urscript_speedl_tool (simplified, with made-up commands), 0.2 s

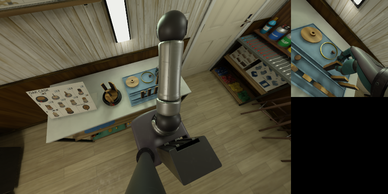R 123 713 565, 1 100 0, -50 1 86, 6, tips 15 36 125, 24 58 126, 7 56 126, -10 42 58, -22 41 53. Base. Camera 919, 0 90 43, 100 0 0

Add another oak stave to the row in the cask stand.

speedl(in_tool([0.155, 0.070, -0.141, 0.06, 0.00, -0.79]), a=5)
rq_move(255)
set_thumb([0.000, 0.000, 0.000])
set_index([0.000, 0.000, 0.000])
set_middle([0.000, 0.000, 0.000])
set_ring([0.000, 0.000, 0.000])
set_little([0.000, 0.000, 0.000])
set_base([0.000, 0.000, 0.00])
